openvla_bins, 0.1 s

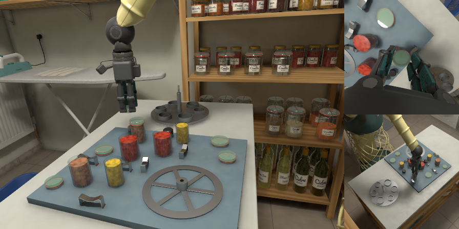R -145 -34 817, 4 93 38, -2 -37 93, 42. Base. Camera 410, -6 -93 -37

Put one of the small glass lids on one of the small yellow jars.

146 126 122 127 129 129 76 128 128 128
